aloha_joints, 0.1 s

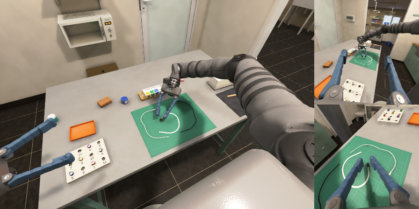R joints 80 43 -115 58 -64 107 -161, 486 -265 40, -49 66 -57, 81 59 0, 23. L joints -4 32 8 136 -97 76 -68, 381 115 273, 26 -96 -7, -97 -26 -3, 124. Camera 90 -36 623, 60 -31 -74, -46 -89 0
[-0.063, 0.565, 0.139, 2.366, -1.686, 1.320, -1.180, 1.00, 1.391, 0.750, -2.005, 1.021, -1.113, 1.869, -2.817, 0.18]

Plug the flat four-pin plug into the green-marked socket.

[-0.063, 0.565, 0.139, 2.366, -1.686, 1.321, -1.180, 1.00, 1.359, 0.732, -1.998, 0.992, -1.109, 1.852, -2.829, 0.14]
